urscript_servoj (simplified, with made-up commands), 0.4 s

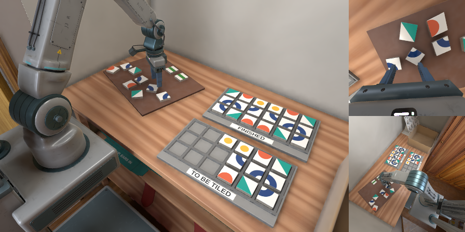R joints -9 30 -5 111 4 39 30, 528 38 896, -1 -1 -100, 47 88 -1, 60. Torso joints 507. Base. Camera -75 -561 1456, 57 47 -67, 64 -77 0
servoj([-0.1597, 0.5236, -0.0935, 1.9403, 0.0612, 0.6889, 0.5219])
rq_move(116)
set_torso([0.507])
set_base([0.000, 0.000, 0.0000])

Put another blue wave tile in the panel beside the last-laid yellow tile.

servoj([-0.2626, 0.5882, 0.0044, 1.8285, -0.0125, 0.7357, 0.5209])
set_base([0.000, 0.000, -0.0001])
